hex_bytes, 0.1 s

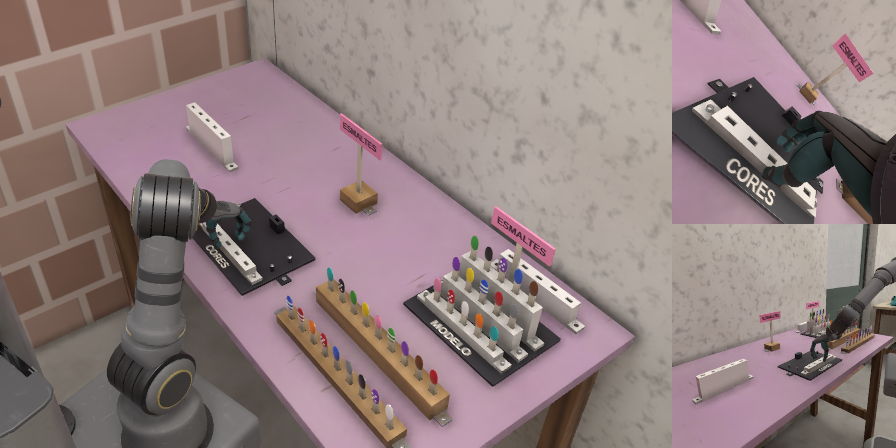R -216 1002 1110, 1 100 1, 82 -1 58, 34, tips 13 16 105, 18 62 106, 3 62 105. Base. Camera 1046, 0 66 75, 100 0 0

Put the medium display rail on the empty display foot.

7FD7FA7B5800800800929800800800800800800800800800800800800
